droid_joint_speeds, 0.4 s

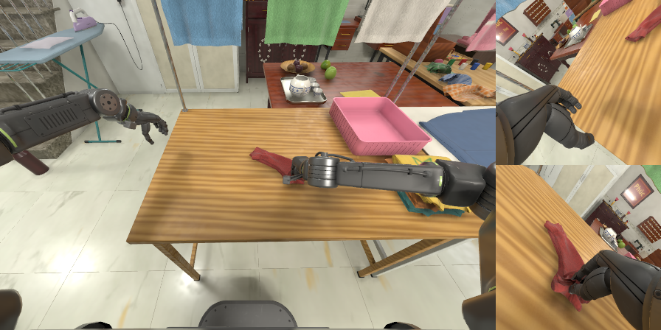R joints 83 51 -104 120 30 -66 85, 516 -160 819, 12 0 -99, 99 3 12, 0, tips 13 32 105, 18 45 106, 1 43 106, -11 39 102, -23 39 92. L joints 99 54 -110 74 109 -43 -17, 636 320 893, 0 0 -100, -87 50 0, 46, tips 12 -10 105, 18 -69 105, 3 -69 105, -11 -69 102, -23 -71 92. Torso joints 638. Base. Head 0 48. Camera 133 1 1306, 67 0 -75, 0 -100 0

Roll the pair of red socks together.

[0.12, -0.16, 0.05, -0.37, 0.77, 0.00, -0.50, 0.99, 0.000, 0.000, 0.000, 0.000, 0.000, 0.000, 0.000, 0.000, 0.000, 0.000, 0.000, 0.000, 0.000, 0.000, 0.000, 0.00, 0.00, 0.00, 0.00, 0.00, 0.00, 0.00, 0.43, 0.000, 0.000, 0.000, 0.000, 0.000, 0.000, 0.000, 0.000, 0.000, 0.000, 0.000, 0.000, 0.000, 0.000, 0.000, 0.000, 0.000, 0.000, 0.000, 0.00, 0.00]
